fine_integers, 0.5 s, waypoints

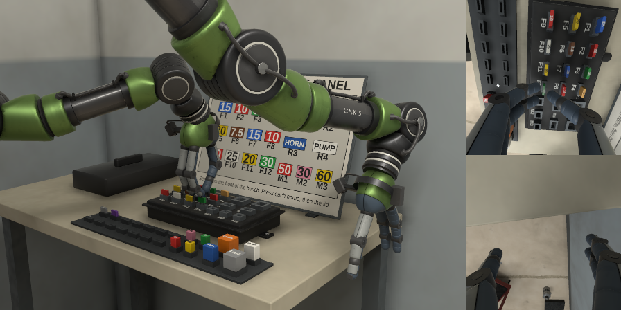R 569 -400 5, 0 0 -100, 100 0 0, 126, tips 0 -75 146, 12 74 147, -12 74 147. L 493 -58 85, 0 0 -100, 100 3 0, 10, tips 0 14 145, 12 -13 147, -12 -13 146. Base. Camera -225 -773 376, 73 64 -22, 66 -75 -1
56882,-39957,499,-22196,-22195,8,12610,0,-7484,14559,1151,7362,14674,-1152,7362,14674,49316,-5815,8548,-21870,-22544,-55,1024,0,1411,14549,1151,-1324,14698,-1152,-1322,14632,0,0,0

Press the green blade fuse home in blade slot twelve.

56859,-39947,485,-22204,-22204,17,12610,0,-7483,14560,1152,7360,14675,-1151,7361,14675,49193,-5780,7822,-21635,-22712,31,0,0,528,14548,1152,-366,14690,-1151,-444,14639,69,31,1
